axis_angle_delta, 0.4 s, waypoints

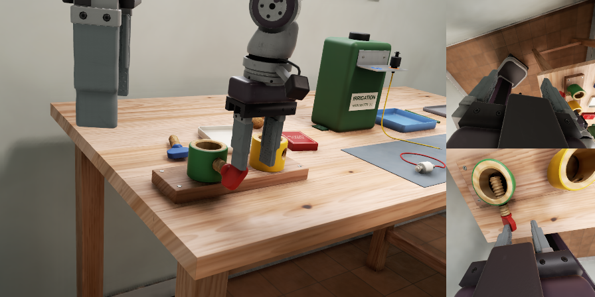R 422 -134 935, 1 0 -100, -58 -81 -1, 43. L 469 176 1080, 0 0 -100, 48 -88 0, 94. Camera 249 486 1172, 32 -89 -33, -92 -37 10

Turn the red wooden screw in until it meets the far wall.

right position: 1.1 1.3 0.3; rotation: -0.60 0.72 -0.36 0.5; gripper: 4.2
left position: 0.1 -0.1 0.0; rotation: 0.99 0.12 -0.11 0.1
